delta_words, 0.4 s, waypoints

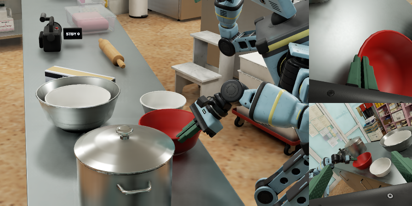R 223 425 2010, -49 7 -87, -81 32 49, 110. L 91 710 1364, -72 69 -2, -31 -30 90, 2. Camera 797, 1 40 92, 100 -1 0

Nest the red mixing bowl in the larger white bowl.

R right 0 L left 16 up 102 away 9 tipaway 0 close 2
